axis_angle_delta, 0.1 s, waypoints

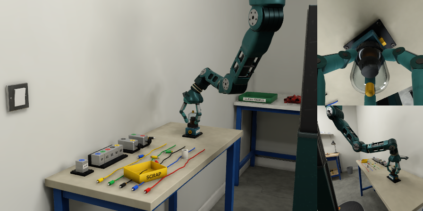R 452 -334 80, -1 0 -100, -95 -30 1, 44, tips 0 -31 151, 27 15 152, -25 14 152. Base. Camera -99 1541 519, 36 -91 -18, -93 -37 0

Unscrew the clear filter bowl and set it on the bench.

position: 0.1 0.0 0.0; rotation: 0.00 0.00 1.00 28.0; gripper: 2.9; thumb: 0.0 0.8 -0.3; index: -1.1 -0.6 -0.4; middle: 1.0 -0.6 -0.4
base: 0.0 0.0 0.0
